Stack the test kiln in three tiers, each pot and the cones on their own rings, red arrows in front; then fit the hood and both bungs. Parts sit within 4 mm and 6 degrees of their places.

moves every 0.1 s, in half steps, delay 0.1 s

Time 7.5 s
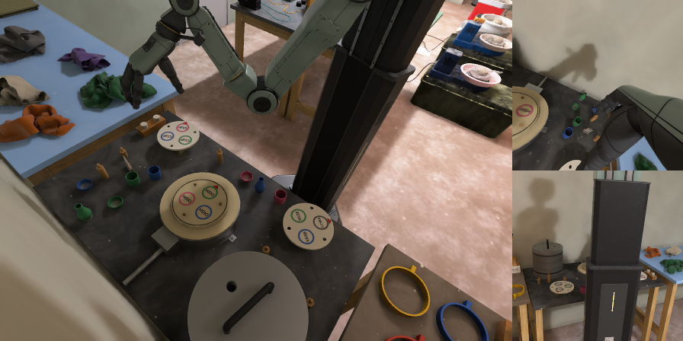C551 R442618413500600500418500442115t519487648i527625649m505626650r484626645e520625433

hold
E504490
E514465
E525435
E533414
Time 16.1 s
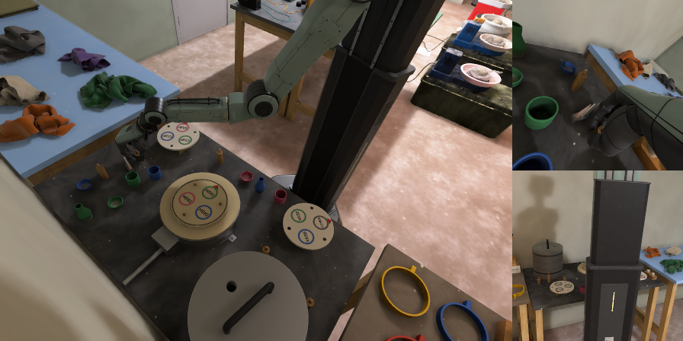C551 R404695419500600500401500514012t520538648i530564649m508573650r487549577e520625427

Rr500500497
Rr500500497
Rr500501497
R500498500r500501497
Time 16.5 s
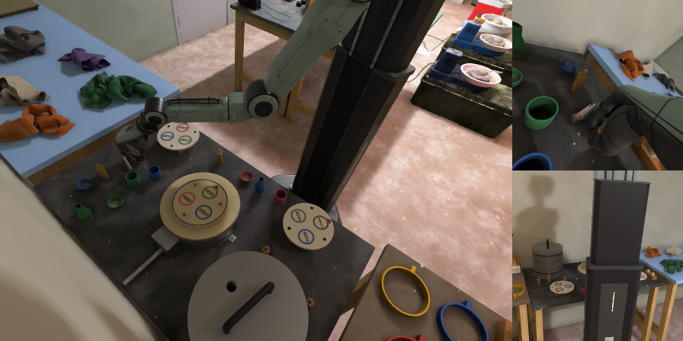C551 R404695419500600500401500514012t520538648i531564649m508573650r487549573e520625427

R500482500m500495498r500501498
R501462499t500505499i500499499r500501498
R503438497
R507420493500498500500t500506499r500501499
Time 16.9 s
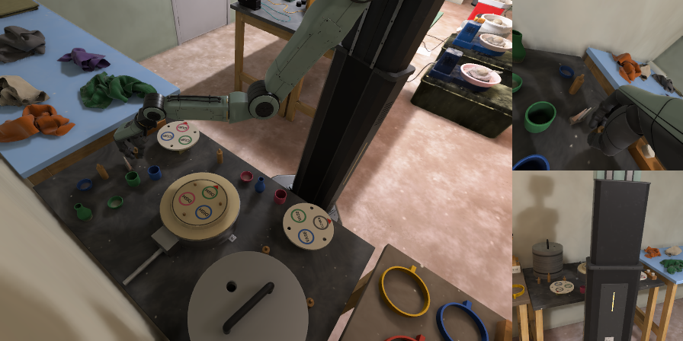C551 R404687418499600500401499514011t520538649i530563649m508573650r487550570e521626427

R516420482500496500500t500507498i499499500m500494498r500501498
R527430468500492497500t500508498
R543446449500488497500t499509498i499498500m499493498
R554460435500486500500m499492497r500500499
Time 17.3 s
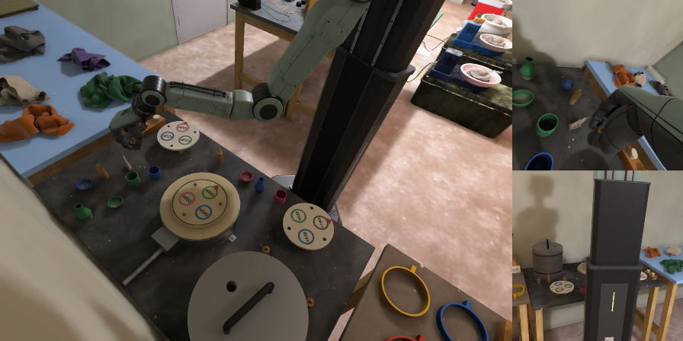C551 R410671412499600500400499509010t521539648i530562649m508573650r487551569e525628425

R564478426501484499500
R569488421500484497500i500499500m500491497
R567492420499482499500
R567492420499482499500
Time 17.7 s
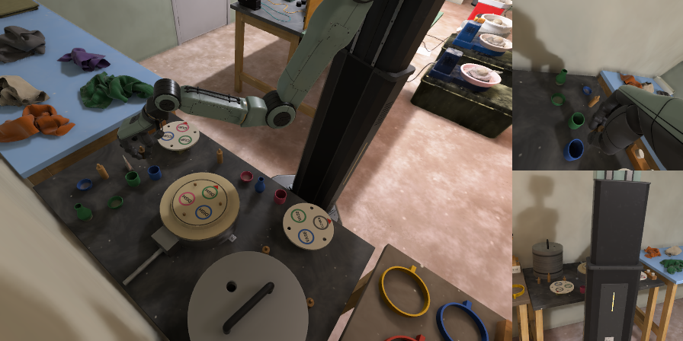C551 R425667395499600501400499496009t520539649i529561649m508573651r487551568e535632422

R570492420500482497500
R569492419499482499500
R567494420499482499500
R569494421499482499500
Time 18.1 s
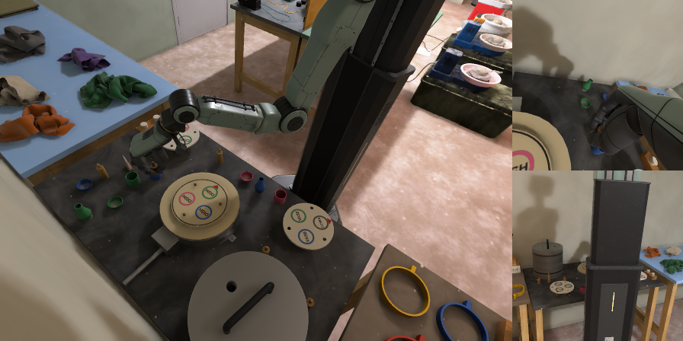C551 R440665377499600501401499483009t520539649i529561649m509573651r487551568e544634420

R567492420499484499500
R569492421500484497500
R564492423499482499500
R562494426499484499500
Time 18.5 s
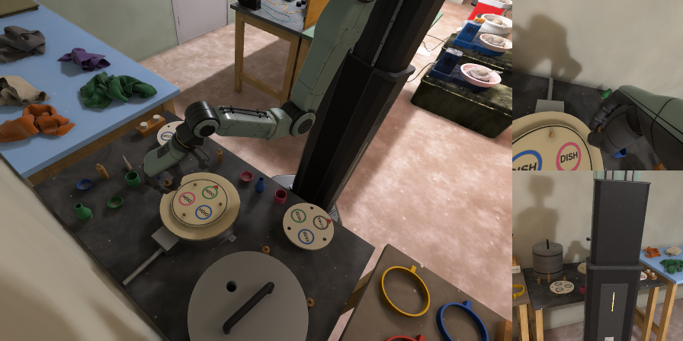C551 R455663360499600501405499470009t520539649i529561649m509573651r487551568e549635419

R551498441499488499500
R537502458499490499500
R523512475
R510520487499496499500
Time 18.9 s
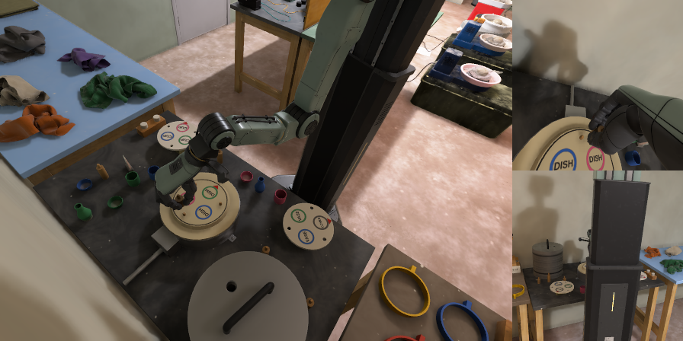C551 R464664350499600500407500464009t520539649i529561649m509573651r487551568e552635417

R503514497
R500504500500500500500
Rm499491496
hold
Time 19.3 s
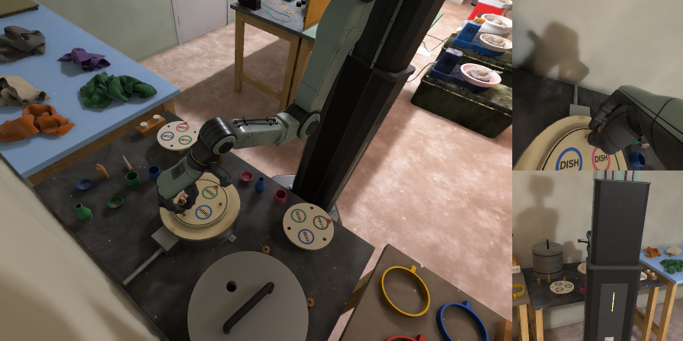C551 R464666349500600500407500463009t520539649i529561649m508573651r487551568e552635418

hold
R501510496
R504520490
R503526492
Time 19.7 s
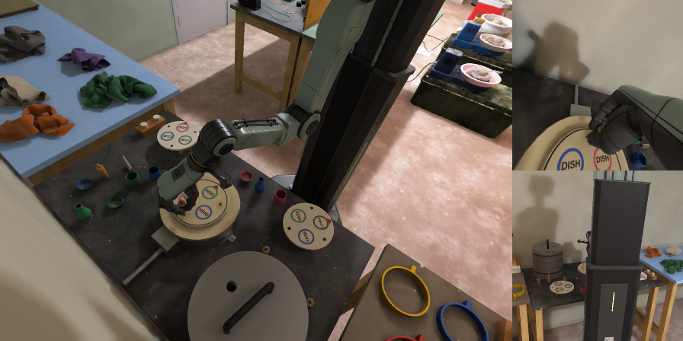C551 R465668348500600500407500463009t520539649i529561649m508573651r487551568e553635418

R501526496
R501520499
R501514501t499506498m500493497
R500508500t500502499m500498499
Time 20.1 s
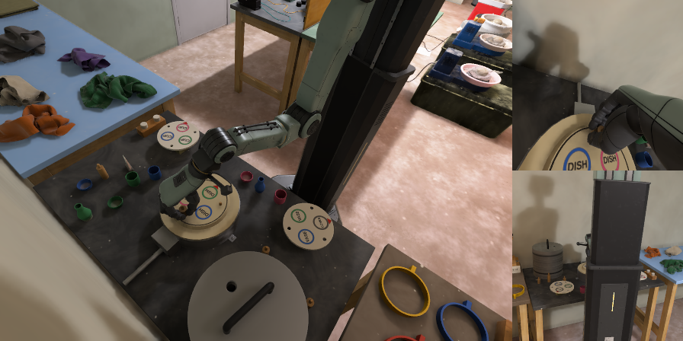C551 R465673347500600500407500463009t520539649i529561649m508573650r487551568e553635418

R501504499t500499500m500501500
Ri500501500
Rt500499500i500502500
Rt500499500m500501500
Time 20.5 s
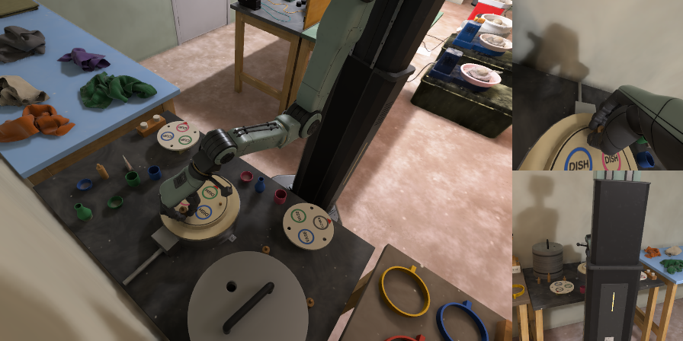C551 R465673347500600500407500463012t520537649i529561649m508575651r487551568e554636418

Rt500497500i500504500m500503500
Rt500495500i500510501m500507500r500499503
Rt500492500i501515501m500508499r500499506
Rt499494500i501515501m500505499r500499506
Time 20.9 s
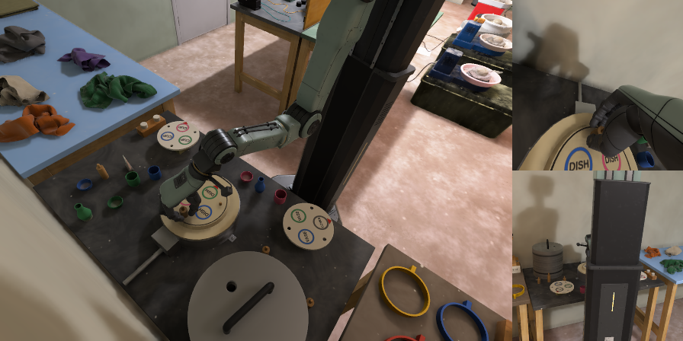C551 R465673347500600500407500463026t520532649i530572649m508581650r487550571e554636418

Rt499497500r500499506
Rt499500500r500499506
R500490500t500499500i500503500m500501500r500499504
R500472500t500497500i500506500m500504500r500499502
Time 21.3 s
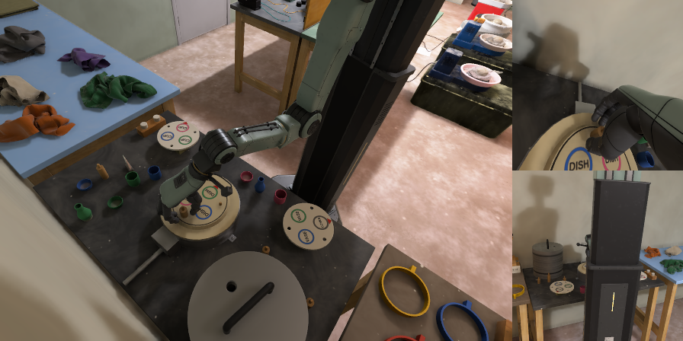C551 R465672347500600500407500463035t519529649i530582650m508583650r487549579e553635418

R503450500
R507432499r500500501
R518432493500498500500
R535448488501494499500t500499500
